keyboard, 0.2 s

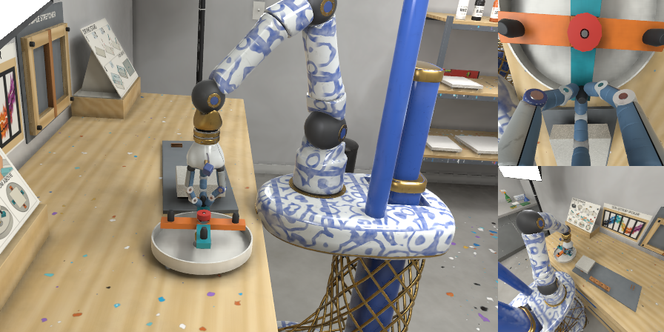R -68 522 1048, 0 100 -1, -93 0 38, 9, tips 0 -11 145, 11 6 146, -11 6 146. Base. Camera 1475, 3 38 93, 100 -8 0

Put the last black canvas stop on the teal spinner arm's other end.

> f5 z16
